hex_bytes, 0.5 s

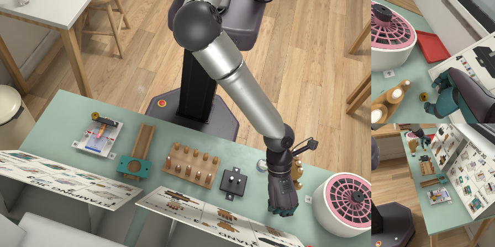R 335 892 300, 0 100 0, 30 0 -95, 24, tips 15 20 124, 15 74 125, 6 44 75, -10 40 66, -21 39 59. Base. Camera 942, 6 84 53, 100 -7 0

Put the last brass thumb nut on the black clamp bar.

82D7D0938800800800C767FE8088008037E6801800800800800800800800800800800800800
